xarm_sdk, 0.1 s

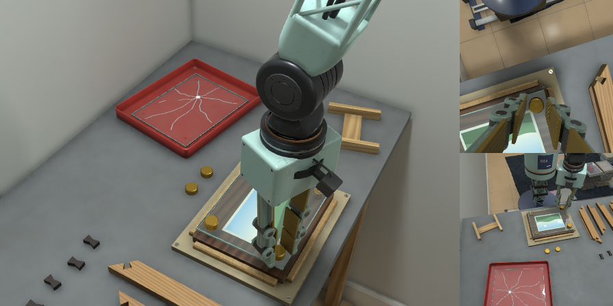R 655 -41 75, 0 0 -100, 43 90 0, 34. Camera 456 507 808, 35 -65 -68, -87 -49 2
arm.set_servo_cartesian([654.6, -41.2, 74.6, -179.9, -0.2, 154.5])
arm.set_gripper_position(166)

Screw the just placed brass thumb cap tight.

arm.set_servo_cartesian([654.6, -41.1, 74.6, -179.9, -0.2, 175.5])
